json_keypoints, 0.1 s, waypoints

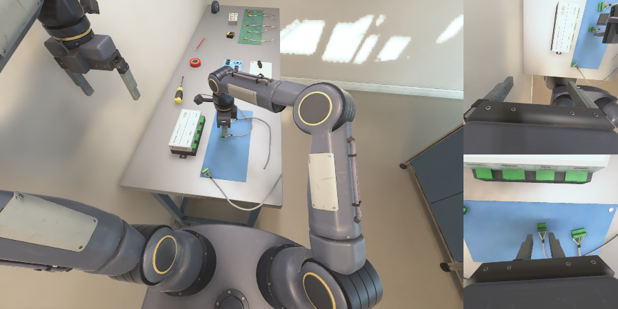R 525 100 897, 0 0 -100, 99 11 0, 31. L 375 346 1173, 0 0 -100, 0 -100 0, 110. Camera 42 11 1472, 54 7 -84, 13 -99 0
{"right": {"points": [524.6, 99.8, 1017.4, 499.7, 96.9, 897.3, 550.5, 102.6, 897.5]}, "left": {"points": [375.0, 346.2, 1293.2, 374.7, 281.0, 1173.3, 374.8, 411.0, 1173.1]}}

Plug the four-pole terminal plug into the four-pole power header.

{"right": {"points": [527.2, 98.4, 999.1, 502.2, 95.4, 879.1, 553.0, 101.2, 879.2]}, "left": {"points": [375.1, 345.6, 1293.0, 374.9, 280.5, 1173.1, 375.0, 410.5, 1173.0]}}
